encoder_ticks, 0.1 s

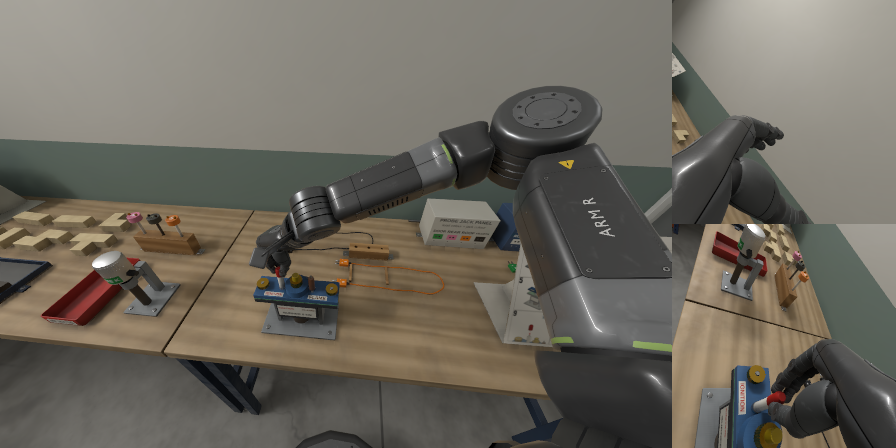R joints 117 23 -118 112 71 -41 63, 440 18 1025, 1 2 -100, 77 63 2, 6, tips 16 33 124, 22 56 126, 6 53 125, -10 43 56, -22 42 51. L joints 25 120 34 141 -113 50 -20, 332 186 1447, 71 -70 -8, -70 -68 -19, 96, tips 15 12 123, 21 -106 124, 4 -106 125, -13 -107 122, -28 -104 102. Torso joints 326. Base. Head -15 38. Camera 83 -21 1429, 75 -21 -63, -26 -97 1
3381,2313,708,3325,2850,1576,2762,6,16,33,124,22,56,126,6,53,125,-10,43,56,-22,42,51,2331,3410,2431,3652,757,2618,1825,96,15,12,123,21,-106,124,4,-106,125,-13,-107,122,-28,-104,102,326,0,0,2048,1877,2480

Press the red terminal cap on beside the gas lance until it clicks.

3377,2313,708,3323,2849,1577,2761,0,20,53,117,20,40,120,6,48,122,-10,43,56,-21,41,51,2330,3410,2431,3652,756,2618,1825,96,15,12,123,21,-106,124,4,-106,125,-13,-107,122,-28,-104,102,326,0,0,2048,1877,2479
